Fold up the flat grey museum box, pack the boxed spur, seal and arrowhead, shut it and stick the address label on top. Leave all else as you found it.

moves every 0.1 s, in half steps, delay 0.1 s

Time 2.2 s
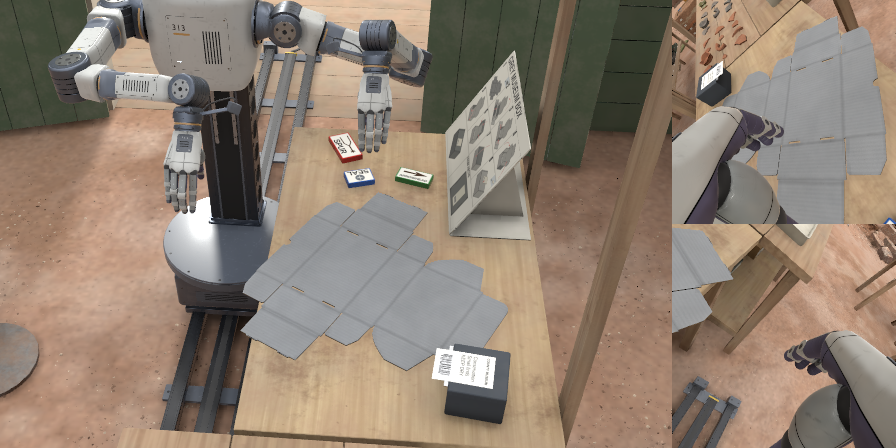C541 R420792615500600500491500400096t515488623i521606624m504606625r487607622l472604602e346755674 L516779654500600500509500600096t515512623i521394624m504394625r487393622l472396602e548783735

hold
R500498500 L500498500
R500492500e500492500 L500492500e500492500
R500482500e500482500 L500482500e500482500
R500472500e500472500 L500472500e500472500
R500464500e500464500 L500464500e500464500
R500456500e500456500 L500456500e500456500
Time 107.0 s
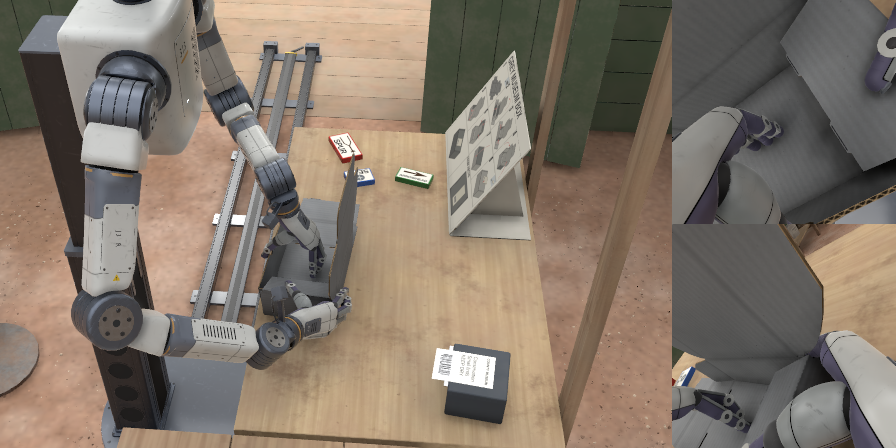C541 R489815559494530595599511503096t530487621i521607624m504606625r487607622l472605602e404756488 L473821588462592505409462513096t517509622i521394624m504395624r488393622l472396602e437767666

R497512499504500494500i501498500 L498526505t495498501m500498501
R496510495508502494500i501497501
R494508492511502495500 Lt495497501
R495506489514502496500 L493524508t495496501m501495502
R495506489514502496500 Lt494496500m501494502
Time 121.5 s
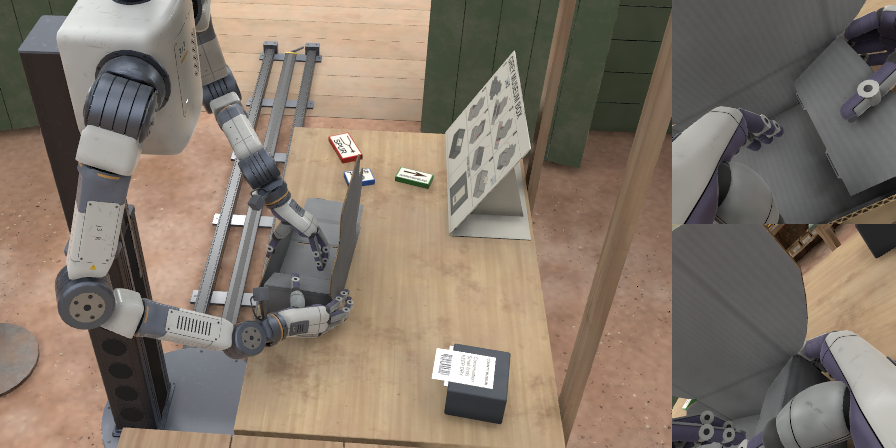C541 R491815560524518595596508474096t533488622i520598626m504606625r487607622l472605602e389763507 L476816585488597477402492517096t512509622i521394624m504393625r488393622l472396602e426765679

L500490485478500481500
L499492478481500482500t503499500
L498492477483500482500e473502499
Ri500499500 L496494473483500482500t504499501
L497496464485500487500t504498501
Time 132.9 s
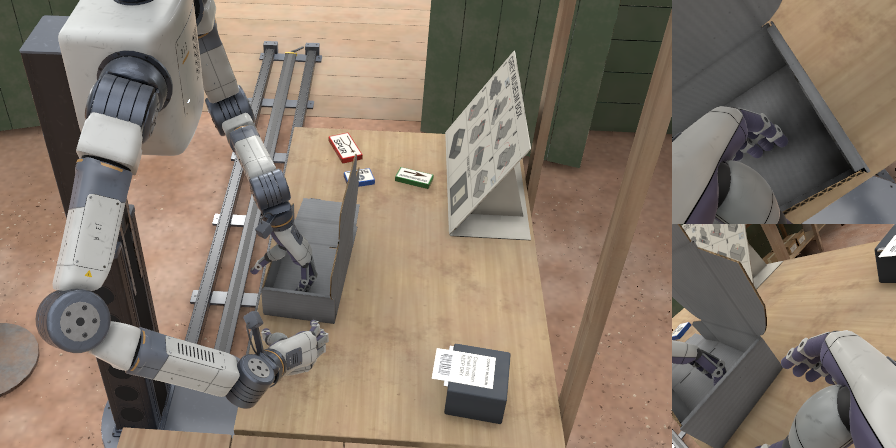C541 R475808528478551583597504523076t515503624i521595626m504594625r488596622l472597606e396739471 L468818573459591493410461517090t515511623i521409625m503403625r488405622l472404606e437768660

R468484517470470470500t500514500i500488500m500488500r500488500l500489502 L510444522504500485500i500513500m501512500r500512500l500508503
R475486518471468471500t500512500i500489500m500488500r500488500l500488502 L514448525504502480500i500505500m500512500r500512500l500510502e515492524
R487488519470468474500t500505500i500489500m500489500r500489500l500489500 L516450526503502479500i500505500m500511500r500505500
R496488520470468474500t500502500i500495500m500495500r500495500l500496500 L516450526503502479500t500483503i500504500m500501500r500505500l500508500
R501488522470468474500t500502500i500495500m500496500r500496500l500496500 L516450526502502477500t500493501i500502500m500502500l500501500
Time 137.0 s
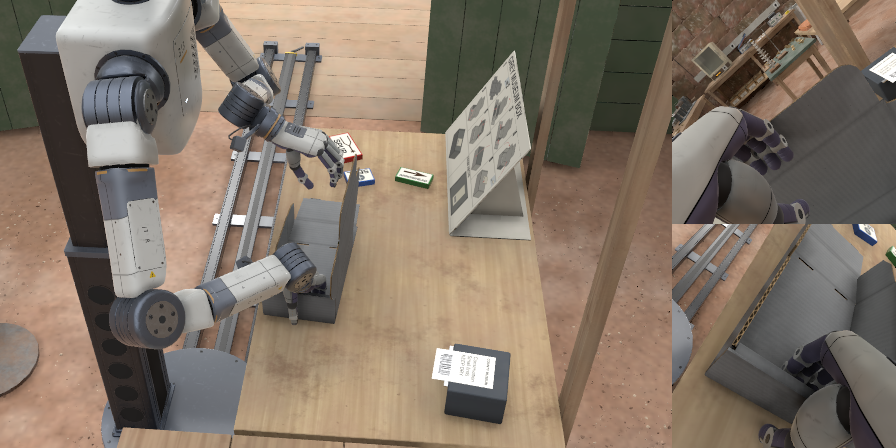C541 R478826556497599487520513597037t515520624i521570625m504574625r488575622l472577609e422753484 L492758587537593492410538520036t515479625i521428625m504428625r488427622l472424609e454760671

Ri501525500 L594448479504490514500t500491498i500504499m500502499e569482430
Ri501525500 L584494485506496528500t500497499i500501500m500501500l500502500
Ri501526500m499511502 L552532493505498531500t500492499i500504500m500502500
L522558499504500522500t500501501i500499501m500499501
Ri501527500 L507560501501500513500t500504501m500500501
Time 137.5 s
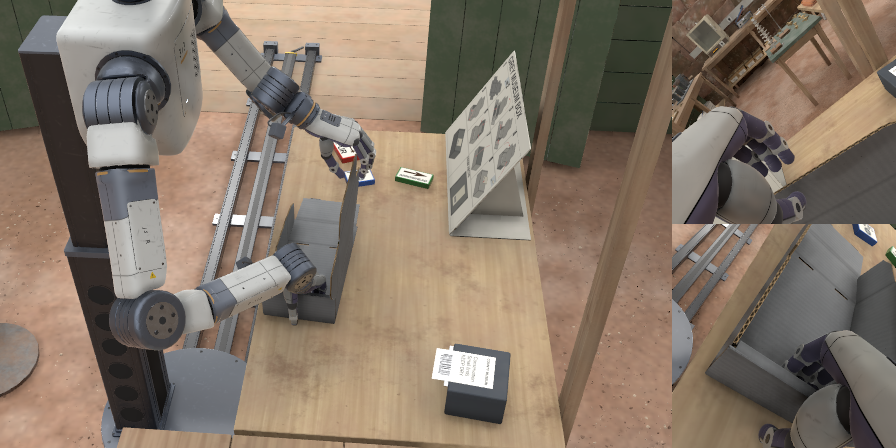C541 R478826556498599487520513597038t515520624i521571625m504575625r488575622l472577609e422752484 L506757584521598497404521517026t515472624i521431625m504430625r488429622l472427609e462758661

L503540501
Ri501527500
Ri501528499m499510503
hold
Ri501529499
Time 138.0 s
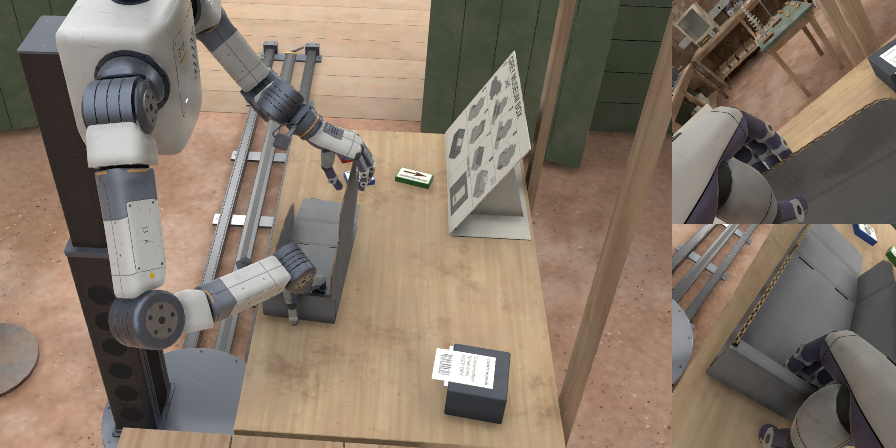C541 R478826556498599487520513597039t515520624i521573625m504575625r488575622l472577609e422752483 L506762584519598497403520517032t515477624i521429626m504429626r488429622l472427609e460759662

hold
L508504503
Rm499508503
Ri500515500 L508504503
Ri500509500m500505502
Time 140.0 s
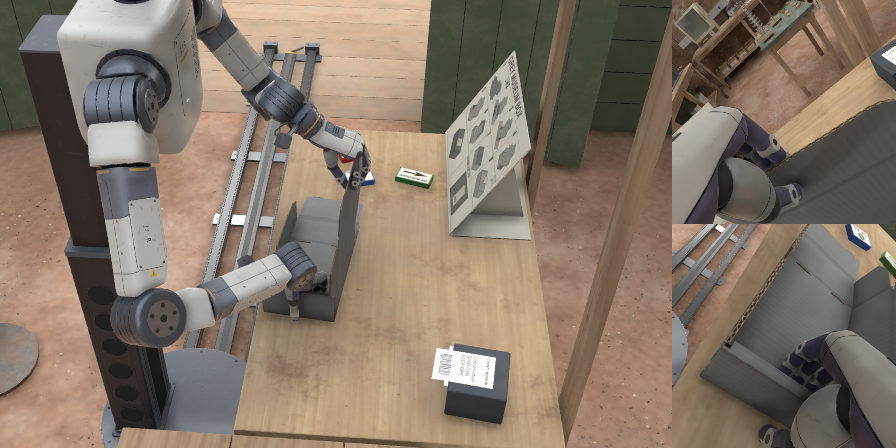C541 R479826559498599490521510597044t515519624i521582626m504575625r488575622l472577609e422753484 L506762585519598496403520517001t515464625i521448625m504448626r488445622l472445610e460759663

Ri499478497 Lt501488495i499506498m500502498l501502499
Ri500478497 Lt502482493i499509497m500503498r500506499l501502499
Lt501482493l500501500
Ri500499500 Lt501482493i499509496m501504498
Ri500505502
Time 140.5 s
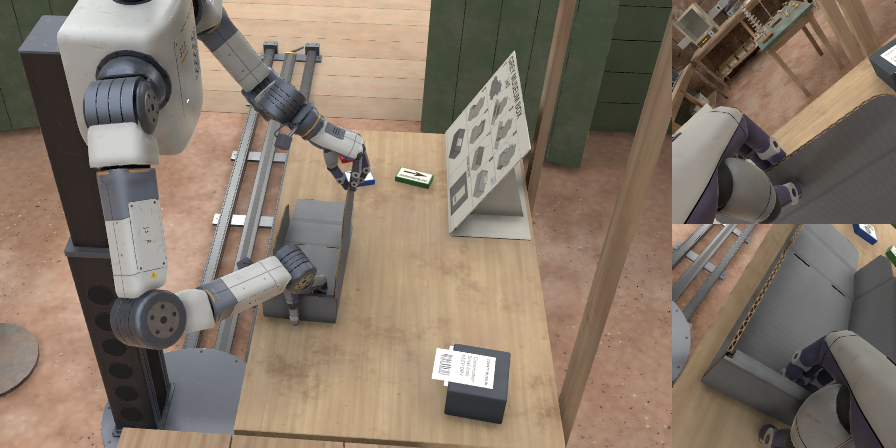C541 R479827557498599487521513597028t515519624i521557622m504569622r488573621l472577609e422753484 L506762585519598496403520517000t516463624i521449625m504449625r487450623l472447609e460759663

Ri500509502m499507504 Lr501504498
Ri501512503m499508505r500502501 L502502499500498496500m500503499
Ri501515503m499509505 L496506500498498481500
Ri501517503m500510505r500502501 L492510502495500469500
Ri501519504m500512506r500502501 L490514502494500463500e472504544
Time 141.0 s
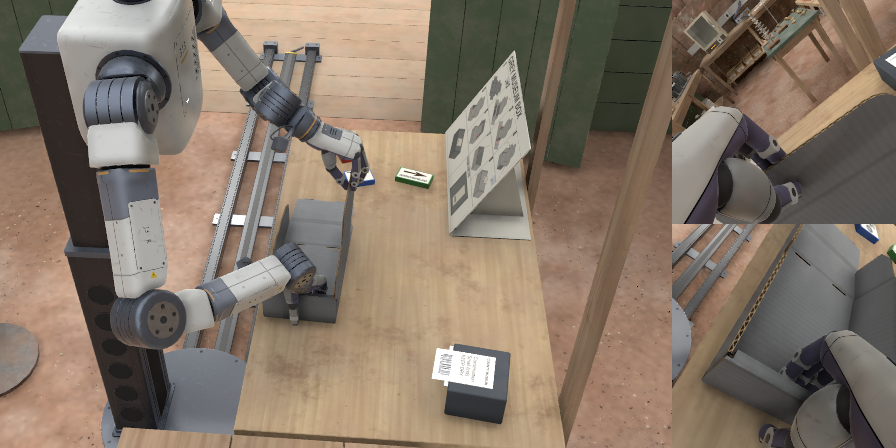C541 R479827557498599486520514597031t515519624i521561623m504570622r487575621l472577609e422753484 L506762585530595495406530516000t515462624i521449625m504449625r487450623l472446609e457760666

Ri500521504m499512506 L495518503493500461500
Ri500522503m499513506 L498522501493498461500
Ri500524503m499514506 L501526502493498461500
Ri501525502m500514506r500499500 L503532501493500461500t500484494r501505497l500503499
Ri501525502m500515506 L507540501493500461500
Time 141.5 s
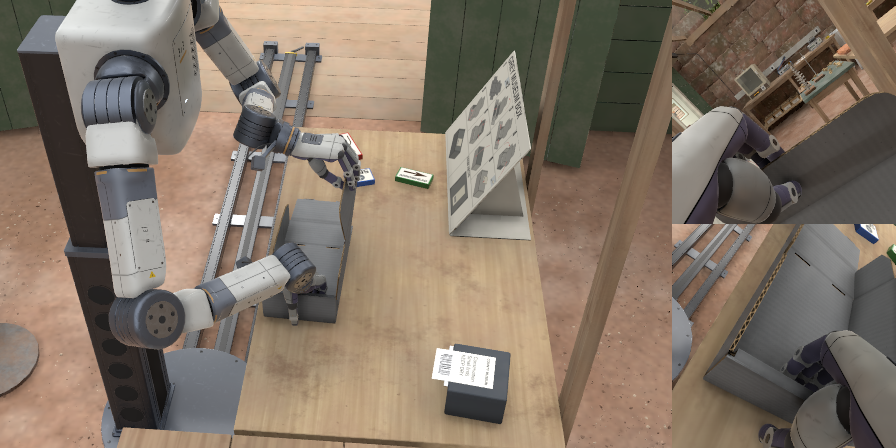C541 R478826556498599486520514597035t515520624i521567624m504571624r487576622l472577609e422753484 L505763585559580490421560514000t515462624i521448625m504449625r487449623l472445610e451761674

Ri501525502m500515505 L517550499493500461500e483500521
Ri501525501m500516505 L529558495494498463500t502484495m500504498r501504498
L540564495494500468500
Ri500525501m499517505 L543564493494500472500
Ri500525501m499517504 L543564493494500472500
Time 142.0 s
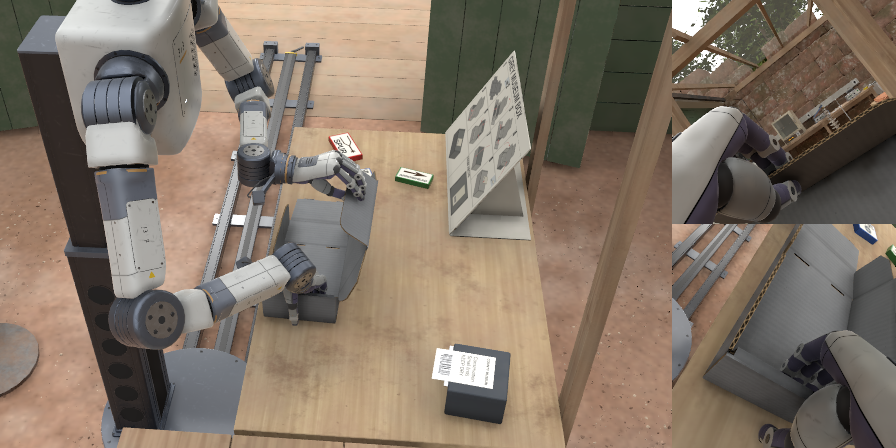C541 R478826556498599487520513597038t515519624i521572625m504572625r488575622l472577609e422753484 L511772584580558487443581510000t515461624i521448625m504448625r488449622l472448609e449761676

Rm499518504 L540564492494500472500t502484494r500503499
Ri500524500 L537564494494500474500
Ri500522500m500517503 L531560495496502478500
L520542495
Ri499517500
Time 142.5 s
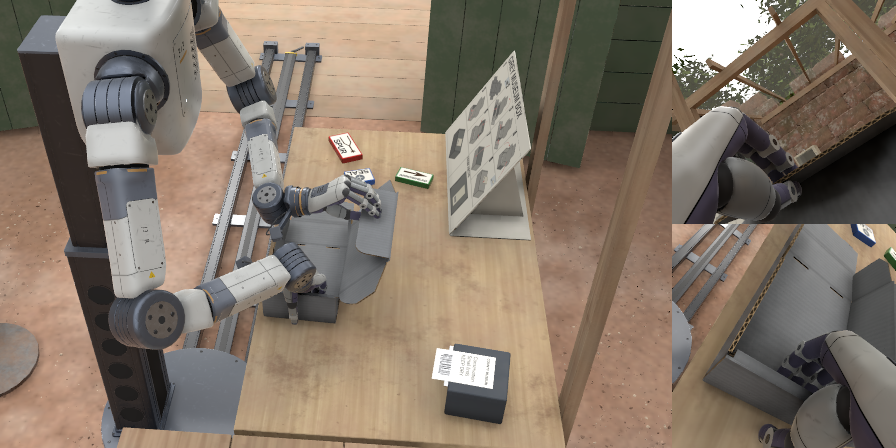C541 R478825556498599488520512597043t515519624i522580626m504575626r488575622l472577609e422752484 L519782583591540485461592507000t515461624i521448626m504447625r487448622l472448609e450762671

Ri499514500
Ri499513500m500514502
Ri498512500 Lt501485494i499510496
Ri498510500 L495502498500500509500t501493498i500505499m500502499r500501499
Ri498509501m500513502 L487486500501500517500t500501500i500499500m500499500r500499500
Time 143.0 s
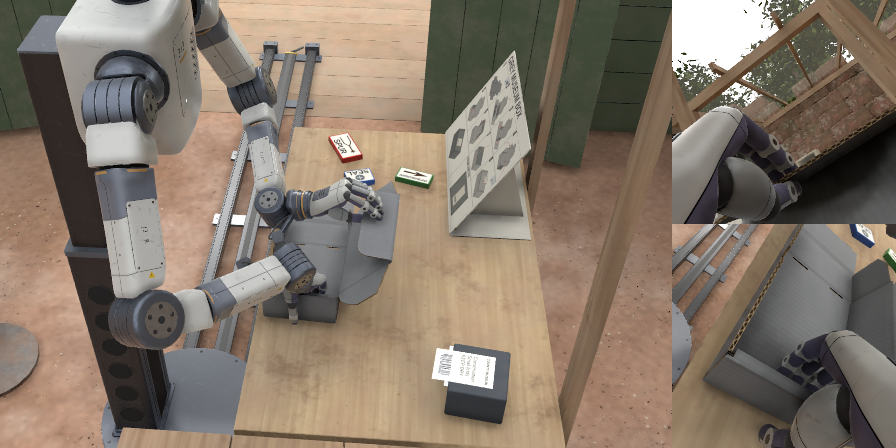C541 R478825556498599488520512597044t515519624i522581626m504576626r488575622l472577609e422752483 L519783583591539485462592507000t515461624i521448626m504447626r487448622l472448609e450762670

Ri498508501m500512502 L475466503503500525500t500503500i500498500m500497500r500497500l500497500e491494528
Ri498507501 L465450505505500531500t500505500i500496500m500496500r500496500l500495500e488494532
Ri498507500m499510501 L460446505506500532500t500513500i500488500m500487500r500486499l500485500e487496528
Ri498506500 L459448506506500532500t500520500i500476498m500479500r501476499l499477501e483500521
Rm499509501 L449448508504500527500t500516500i499476497m501486499r501483499e480502514
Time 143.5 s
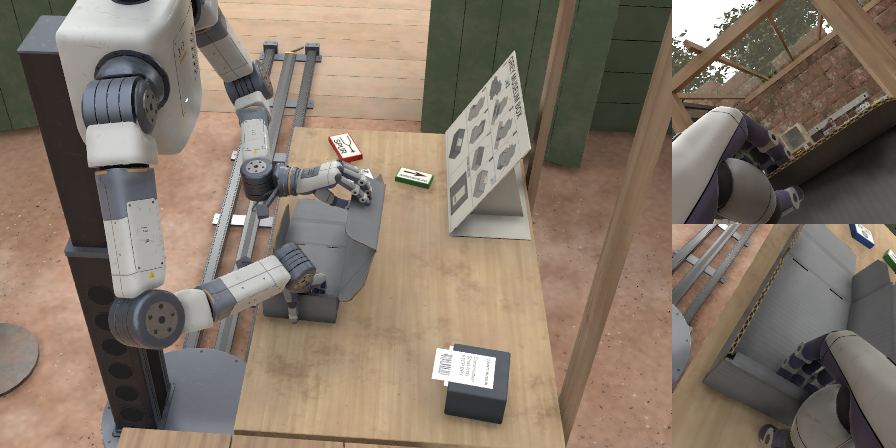C541 R478825557498599489520512597044t515519624i521579626m504577626r488575622l472577609e422753484 L510773584581557487444582510017t515470624i521439626m503438626r487439622l472438609e448761676

Ri499505501m500508502 L437444512502500519500i500486499m501489500r501490500l500488500e475504512
Ri499504501 L429444513501500511500i500498501m500496500r500497500l501495499e471506509
Rm500507502 L431446512501500506500m500497500e471506505
Ri499503502 L435480512503502516500e468506506
Rm500506502 L438530513508506536500e465504514
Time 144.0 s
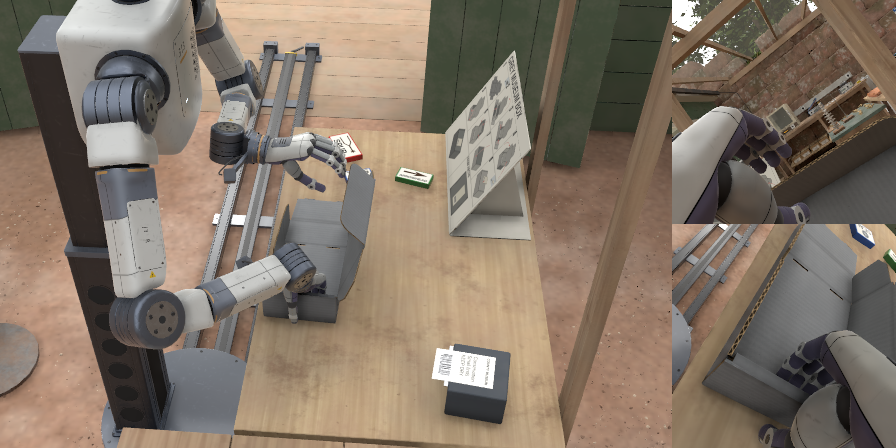C541 R478826557497599489520512597043t515519624i521577625m504577626r488575622l472577609e422753484 L492760587572569487432573512045t515483624i521422626m504423625r488423622l472421609e441762678

Ri499502502 L449568519513512551500e473496528
Ri500502501m500505501 L464580523513516556500e490484540
Rm500504501 L483576525515526551500e513468556
Ri500502500m500503501 L498572525515534546500e534454568
Rm500503501 L509564529516542539500
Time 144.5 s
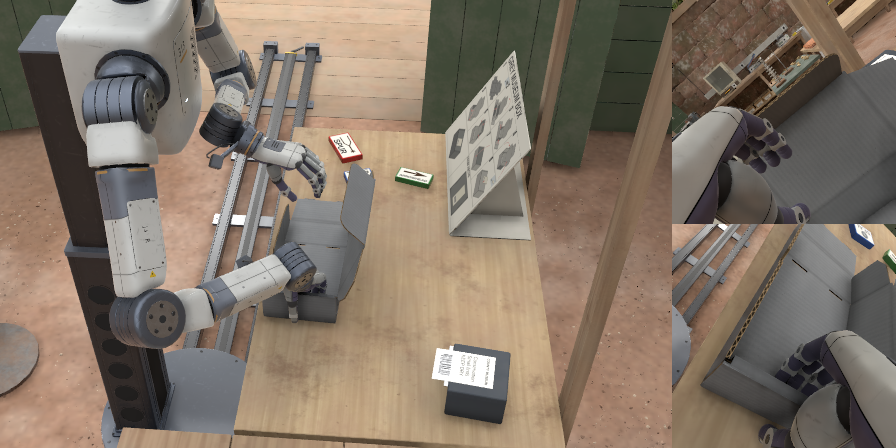C541 R478826558497599489520512597042t515519624i521576626m504577626r488575622l472577609e422753484 L482778593536592488413538532045t515483624i521423626m504423625r488423622l472421609e440757689

Rm500502501 L512556532516548534500
Ri500502500m500502501 L512552536515552528500
Rm500502501 L514550540516554526500
Ri499501501m500501501 L513548547517554523500
L512544554517554518500
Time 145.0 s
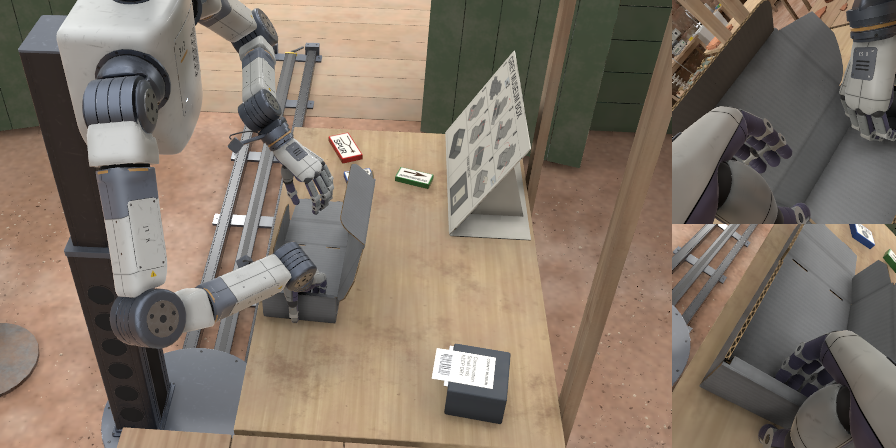C541 R478826558498599488520512597041t515519624i521575625m504576625r488575622l472577609e422753484 L483790603509599492429512570045t515483624i521423626m504423625r487423622l472421609e452739706

Rm499501502 L512544565518554516500
Rm499501502 L512542578519556513500
Rm500500502 L512538593518556511500
L512532607515554508500e519400542
Ri500502501 L511520585509538505500
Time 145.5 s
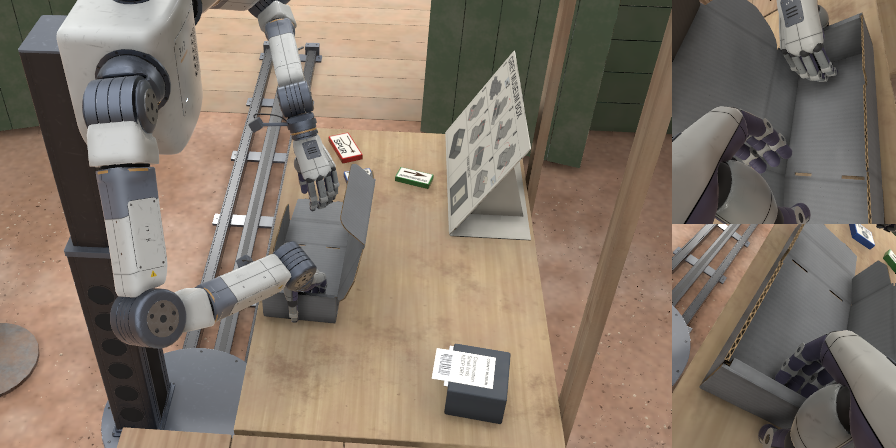C541 R478826558498599489520512597040t515519624i521574625m504576625r488575622l472577609e422753484 L484799620500600504463496593045t515483624i521423626m504423625r487423622l472421609e458723714

Rm500500501 L509510544503520503500
L502504510501506502500
hold
hold
hold
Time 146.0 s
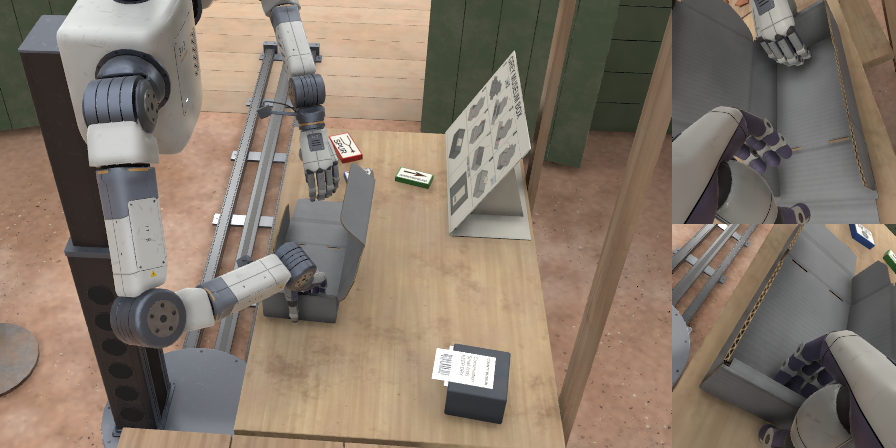C541 R478826558498599489520512597040t515519624i521574625m504576625r488575622l472577609e422753484 L485800629499600507475493597045t515483624i521423626m504423625r487423622l472421609e459713719

Rm499499501 Lt500504501i499495501m500507497r500502499
Lt500514501i498485501m500522485r500517491l502510499
Lt501522500i496476499m501532465r502533473l505528489
Lt501522498i496478497m502525457r502533455l506539468
Rm500499501 Lt500517498i496486497m502512466r503519455l504528457
Ri500503501 Lm501502482l502512466
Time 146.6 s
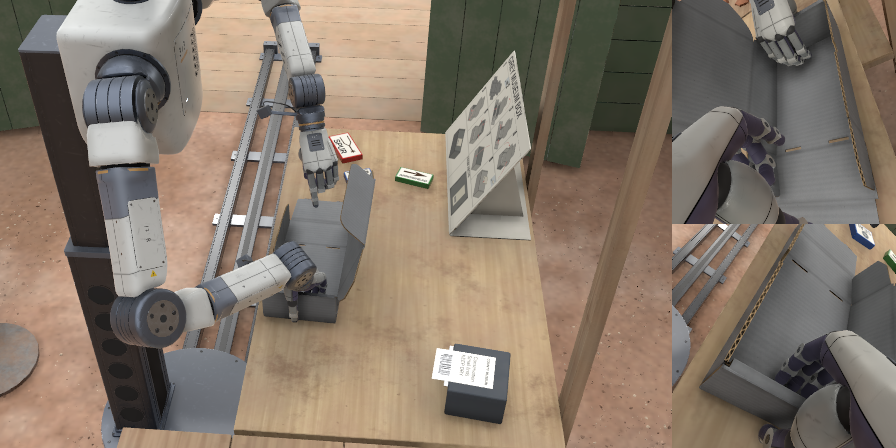C541 R478826558498599489520512597040t515519624i521574625m504575625r488575622l472577609e422753484 L485800629499600507475493597064t515506624i517398625m505456586r490459586l478456589e459713719

Lt500504499r500500489l501501481
Rm500498501 Lr500500497
Ri500503501 L504504500t500489501i500508501l501500496
L504508509503504501500t500488501i500512501r500500499
L503514521503508501500t500486500i500512501l500500499
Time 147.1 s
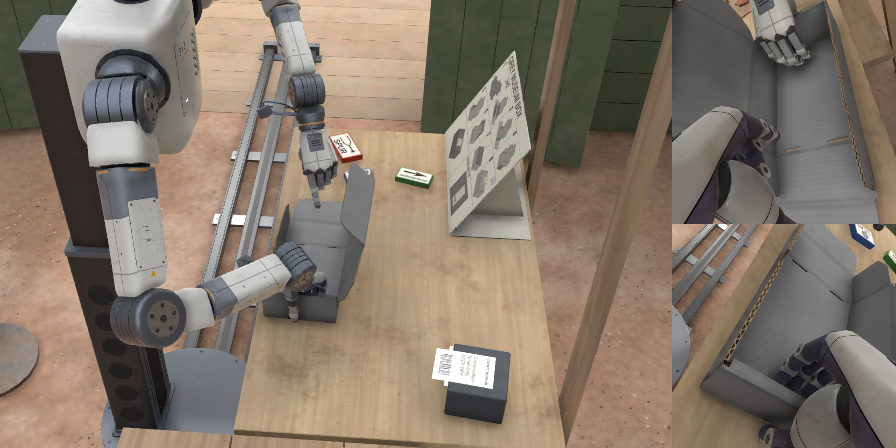C541 R478826558498599489520512597040t515519624i521574625m504575625r488575622l472577609e422753484 L485801630499600507475493597063t515506624i515401626m506456575r490460567l479461560e459713719

L503516525503508503500t500489495i500506499
L504516527503508503500t500488487i500507490
L503516525505508502500t500488484i500509486
L503516525504508500500t501491487i501510483
Ri500504501 L503516525505508502500i501509489
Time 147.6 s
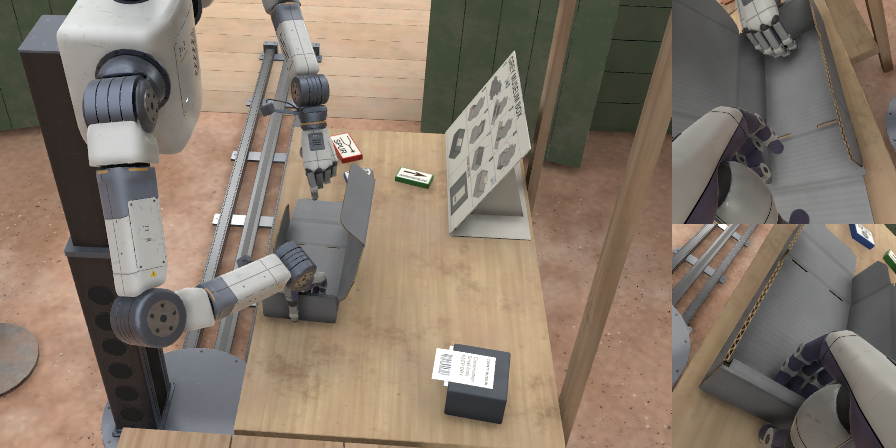C541 R478826558498599489520512597040t515519624i521574625m504575625r488575622l472577609e422753484 L485804636499599510482490598034t516486611i515418615m506456575r490460566l479461560e458710720

Rm499498500 L503516525505508502500t501497497i501503495
L503516525505508502500t500498499i500499500
Rm500497500 L503516525504508500500t500495499i500501499m500500499r500500499l500500499
L503516525504508500500t500499500i500501500r500499500
Rm500499500 L503516525504508500500t500497499i501506498m500500498r500500499
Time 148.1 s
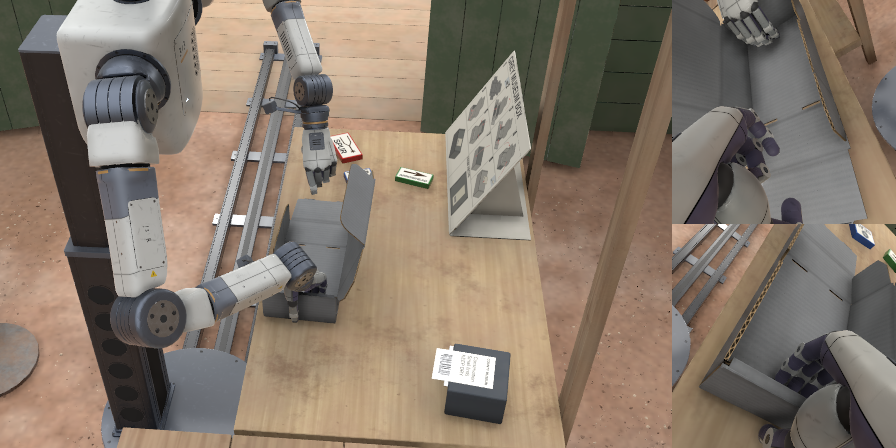C541 R478826558497599489520512597039t515519624i521575625m504573625r488575622l472577609e422753484 L484808643499599514489486598025t516480606i516424608m506456574r490460566l478461560e458709720

L502516523503510503500t500494499i501508498m500500497r500500497l501500497
Rm500502500 L502516523505510502500t500502500i500501500m500500499r500500499l501500500
L505516524505508502500t500503501m500500502r500500501
L502516523504508500500t500504501
L503516525504508500500l500500501
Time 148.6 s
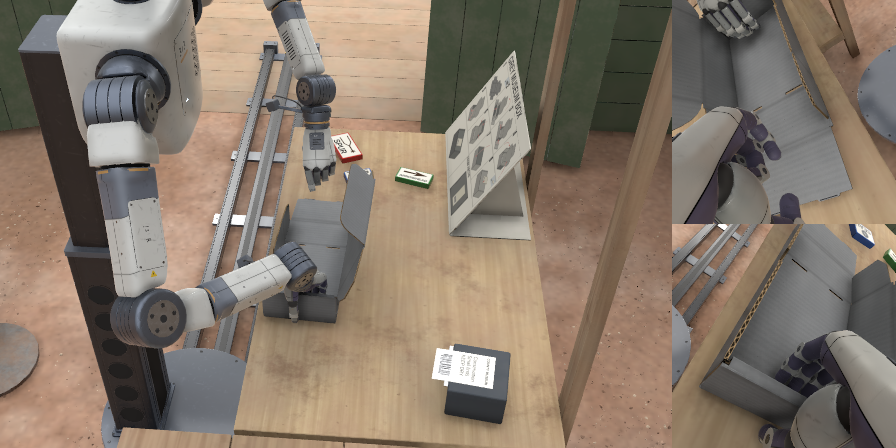C541 R478826558497599489520512597040t515519624i521575625m504573625r488575622l472577609e422753484 L484811649499599517495483598022t516479606i517427607m506457573r490460565l479461558e458708721

Ri500502502m500501500 L501518526504508500500
L503516525505508502500
Rm500501500 L501516522505508502500e504496500
Ri499502501 L503510512e506494499
hold
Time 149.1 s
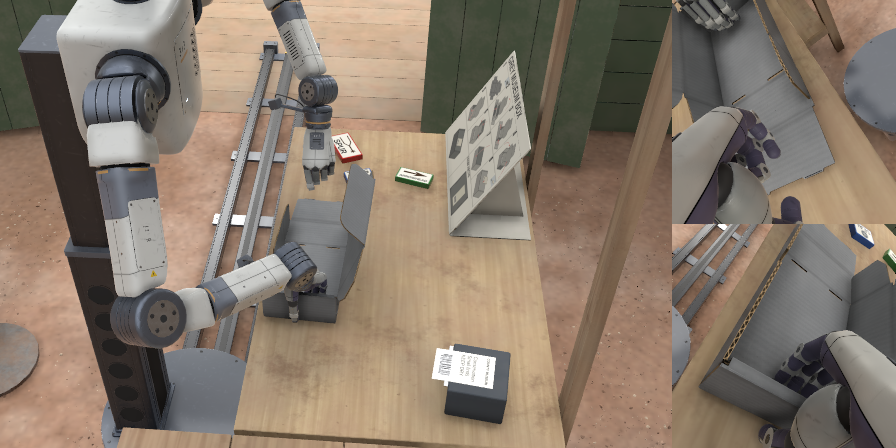C541 R478826558497599489520512597040t515519624i521574626m504574625r488575622l472577609e422753484 L484815655500598520502480598024t516481607i516426607m506456575r490460566l479461559e457708721

hold
hold
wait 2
L502500495
hold
L502500495
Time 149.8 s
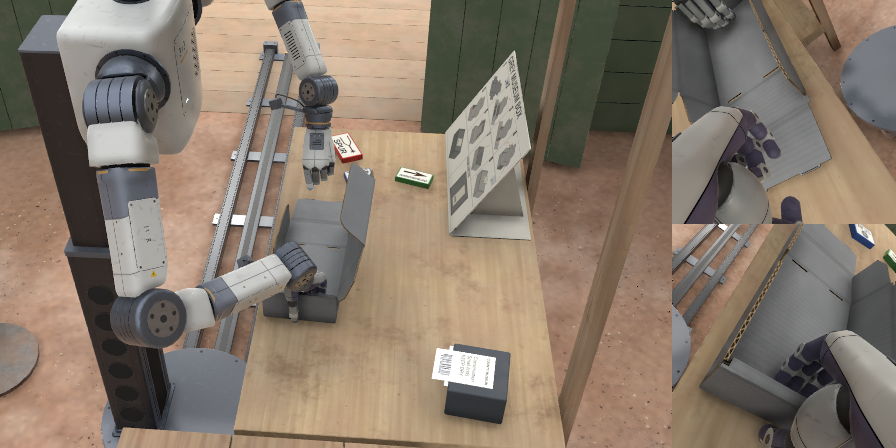C541 R478826558497599489520512597040t515519624i521574625m504575625r488575622l472577609e422753484 L484815656500598521503479598024t516481607i516426607m506456575r490460566l479461559e458708721

hold
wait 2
Li503505503
hold
Li503505503
Li503490503
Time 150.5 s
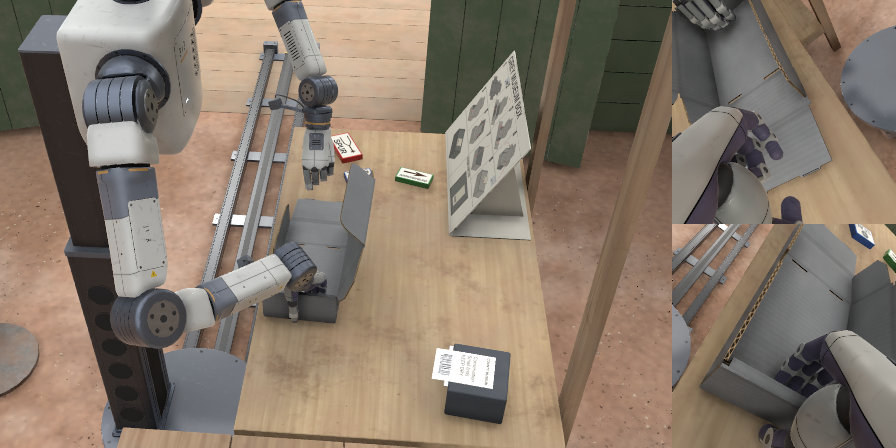C541 R478826558497599489520512597040t515519624i521575625m504575625r488575622l472577609e422753484 L484815656500598521503479598023t516481607i519429610m506456575r490460566l479461559e458708721

Li503490503
Li502489503
Li502489502
Li501489501
Li501489501
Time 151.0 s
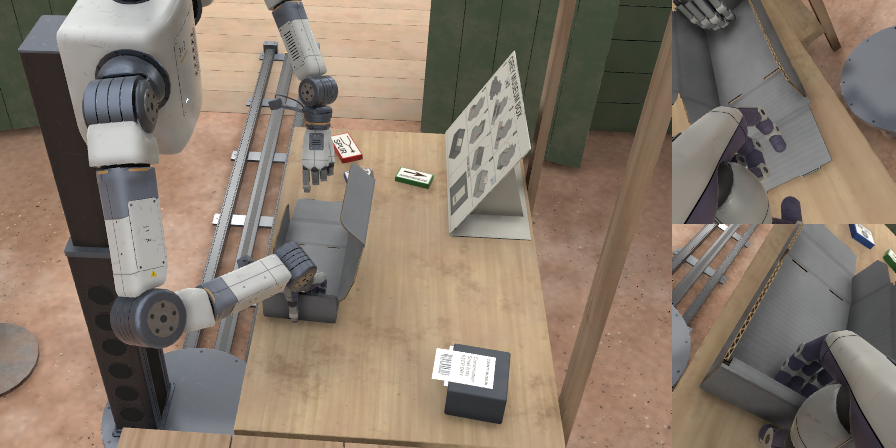C541 R478826558497599489520512597040t515519624i521575625m504575625r488575622l472577609e422753484 L484815656500598521503479598030t516481607i522416615m506456575r490460566l479461559e458708721

Li501488500
Li501488499
Li501488499
Li501488498
L499506498i501488497
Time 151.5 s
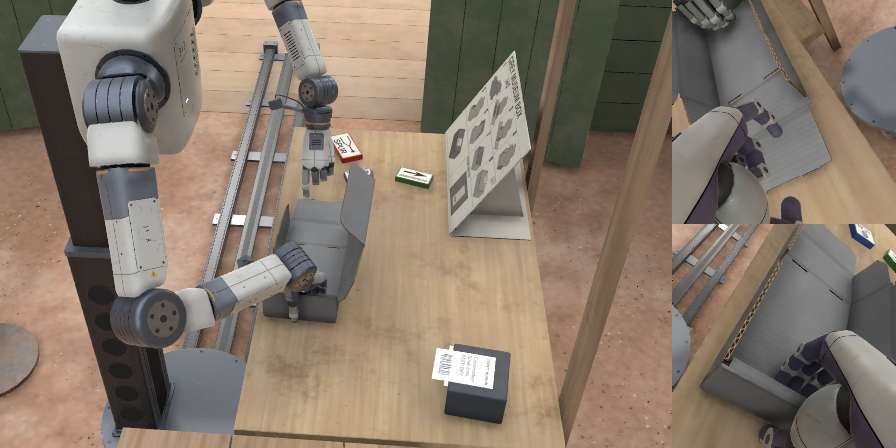C541 R478826558497599489520512597040t515519624i521575625m504575625r488575622l472577609e422753484 L484815656500598521503479598039t516481607i524397614m506456575r490460566l479461559e458708721

Ri500501501 L495514498500498500500i501488496
L489520501i501489496
L487522501500498500500i500490496
L487520501500498500500i500493497
L486520502500496500500i500494498
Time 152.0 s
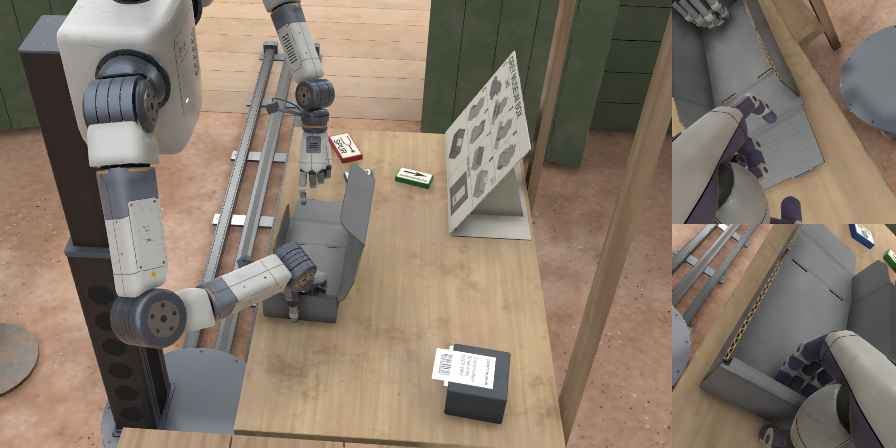C541 R478826558497599489520512597040t515519624i521574625m504575625r488575622l472577609e422753484 L481819656500598521502479598048t516481607i525380609m506456575r490460566l479461559e457709720

L484516503500496500500i500496499
L480514505501496502500i500496499
L481512507i500496499
L482510508500498500500i500496499
L481508511502496499500i500496499
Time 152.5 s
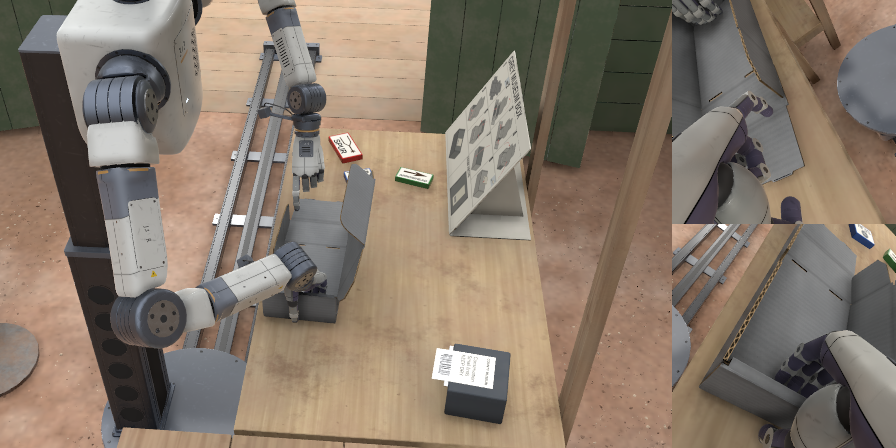C541 R478826558497599489520512597040t515519624i521574625m504575625r488575622l472577609e422753484 L477822658499598521499479598051t516481607i525372606m506456575r490460566l479461559e455710721

L481506511i501496499
L484502512503496501500i501496498
L482502513i501496498
L480504496i500496497
L479508464i500496498
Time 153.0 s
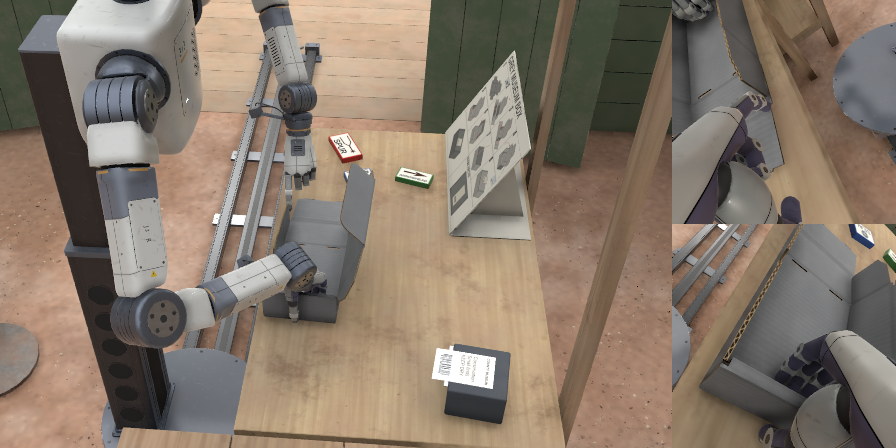C541 R478826558497599489520512597040t515519624i521574625m504574625r488575622l472577609e422753484 L471823661499598522496478597055t516481607i526366604m506456575r490460566l479461559e452710723

L495508441503500501500i500496498
L524504443504502500500i500497498
Ri499501502 L553496453506504499500i500496497
L568490462509508500500i500495496
L567486458509508500500i500494494
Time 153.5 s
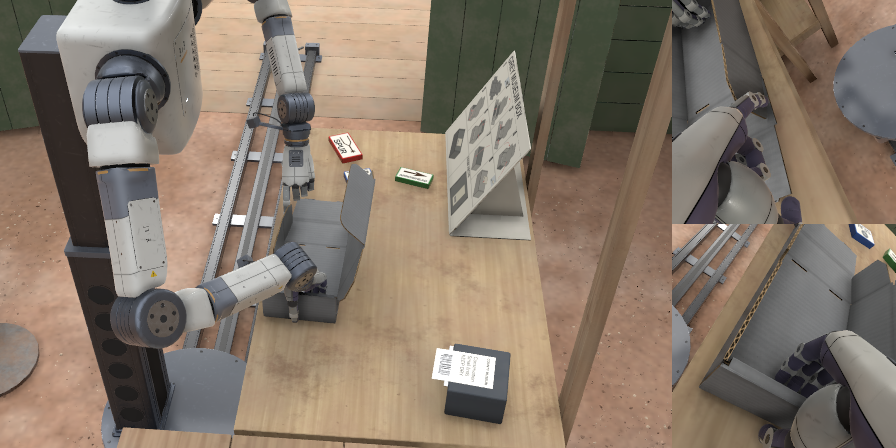C541 R478826558497599489520512597040t515519624i521574626m504575625r488575622l472577609e422753484 L475823650500597525498475597057t516481607i527360601m506456575r490460566l479461559e458716717

Ri499502501 L560486448509508500500i499492490e557510460
L541488437509508500500i497496495
L524488429509512500500i497496495
L510488427509516500500i497496495
Ri500503500 L503488426509520500500
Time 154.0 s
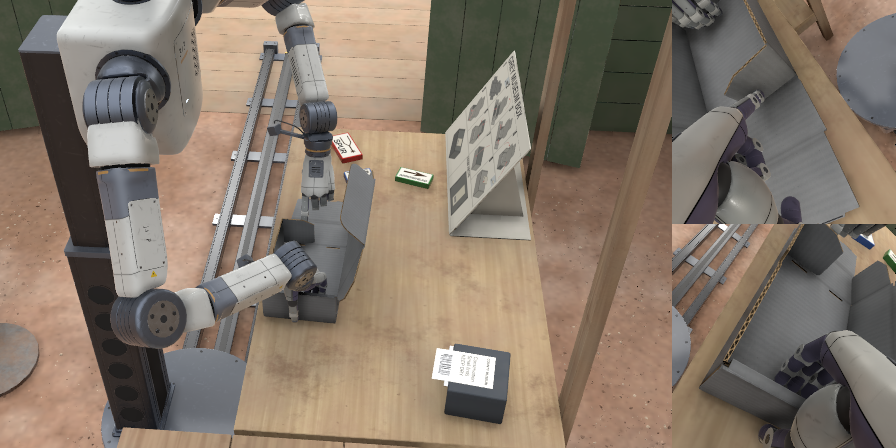C541 R478826558497599489520512597040t515519624i521574626m504575625r488575622l472577609e422753484 L484821639501595532505468595060t516481607i526355596m506456575r490460566l479461559e469719709

L493490433508524498500i501497495
L479494441506524499500i504497495
L474496459504520500500i507497496
Li509497496
L509502500498496501500i508497495
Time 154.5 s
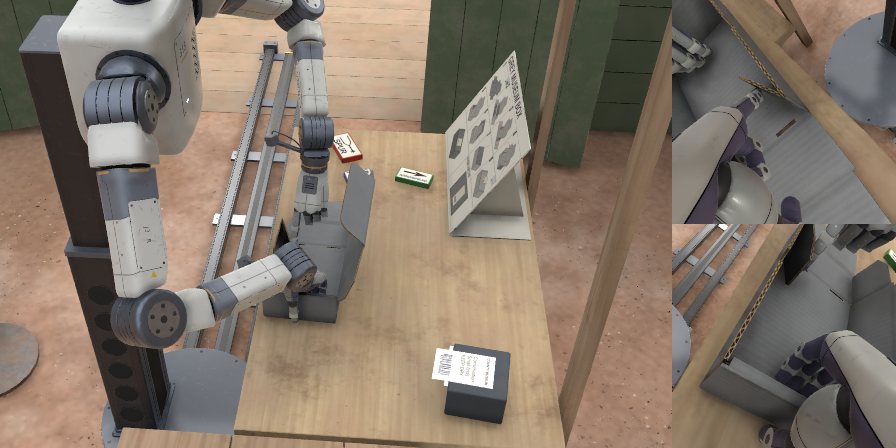C541 R478826558497599489520512597040t515519624i521575625m504575625r488575622l472577609e422753484 L481818625509593537522462590061t516481607i528353592m506456575r490460566l479461559e477724698

L538506520494482501500i504498497
Ri500501502 L566510538488478503500i498498497
L585510555482486504500i491499499
L590506575479496503500i493501502
L581502593483500501500i497502504
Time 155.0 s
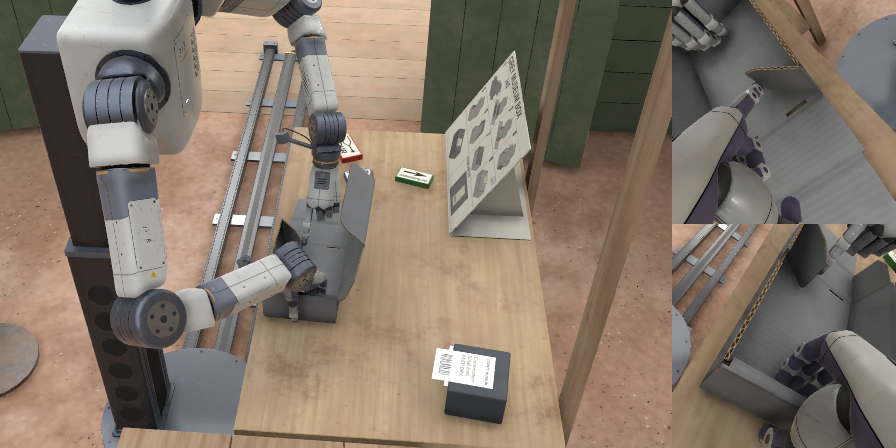C541 R478826558497599489520512597040t515519624i521574625m504575625r488575622l472577609e422753484 L493820632503596529513471595062t516481607i528351589m506456575r490460566l479461559e474719704

L565502602489502501500e472472539
L562502606494504501500i501502502e478482528
Ri499502501 L552502584498504501500i500503503
L531500543i500503504
hold
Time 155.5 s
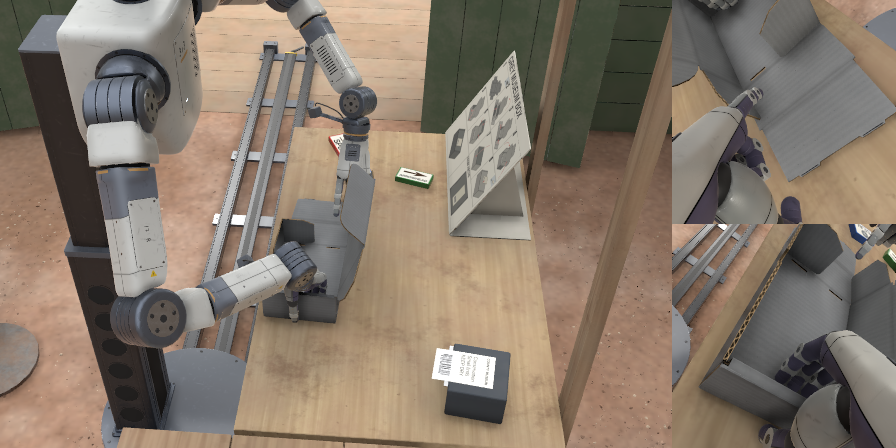C541 R478826558497599489520512597040t515519624i521574625m504575625r488575622l472577609e422753484 L507820655503598522515478596060t516481607i527355595m506456575r490460566l479461559e469715711

hold
hold
L546510499500508500500
L583518499500514500500
L587526484501514502500
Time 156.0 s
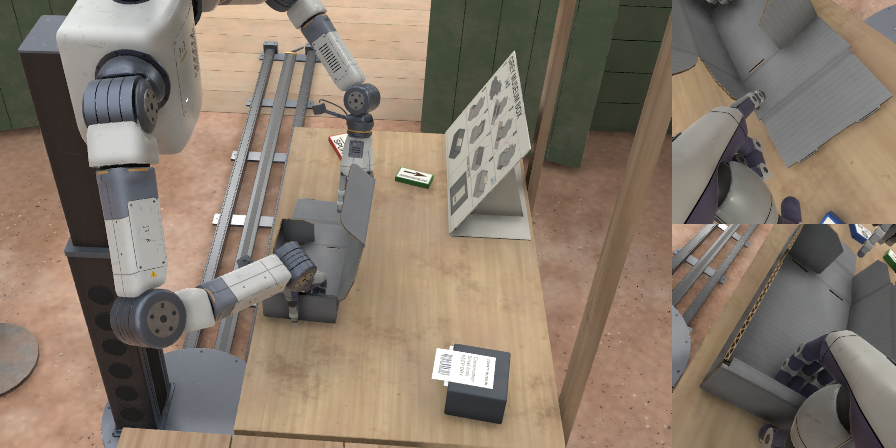C541 R478826558497599489520512597040t515519624i521575625m504575625r488575622l472577609e422753484 L512820655504598522518478596059t516481607i527356597m506456575r490460566l479461559e472718707

L558528464501508502500
L523520445
L499510441e520506473
L466500461504492498500e504488505
L440494486505484497500e487474533
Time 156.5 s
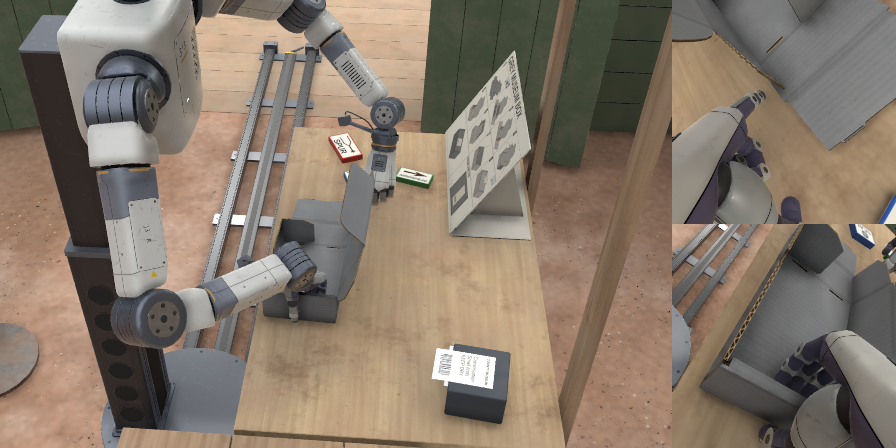C541 R478826558497599489520512597040t515519624i521574625m504575625r488575622l472577609e422753484 L521825647505598522523478595059t516481607i527357597m506456575r490460566l479461559e478722698

L419490500508476498500
L413486492506472499500
L412486477507470501500i501498497
L420486460510468502500i504497496
Ri500502502 L432486448510464502500i505497496
